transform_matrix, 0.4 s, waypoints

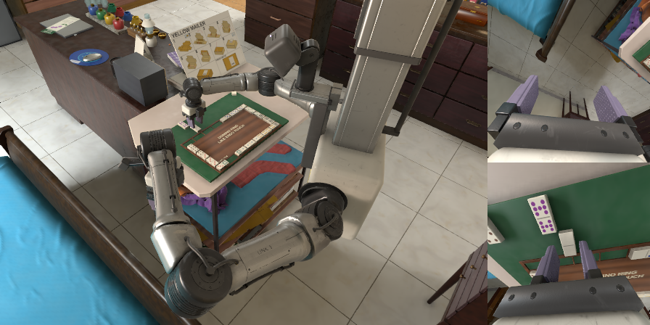R 634 -292 53, 0 0 -100, -41 -91 0, 36. L 438 281 303, 0 0 -100, 0 -100 0, 94. Base. Camera 90 761 1010, 20 -67 -72, -95 -31 3
right matrix: 0.914 -0.407 0.001 0.634 -0.407 -0.914 0.002 -0.292 0.000 -0.002 -1.000 0.053; gripper: 0.036
left matrix: 1.000 -0.001 -0.001 0.438 -0.001 -1.000 0.000 0.281 -0.001 0.000 -1.000 0.303; gripper: 0.094
base: 0.000 0.000 0.000

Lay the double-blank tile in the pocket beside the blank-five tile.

right matrix: 0.913 -0.408 0.003 0.634 -0.408 -0.913 0.003 -0.292 0.002 -0.004 -1.000 0.033
left matrix: 1.000 0.000 0.000 0.438 0.000 -1.000 0.000 0.281 0.000 0.000 -1.000 0.303
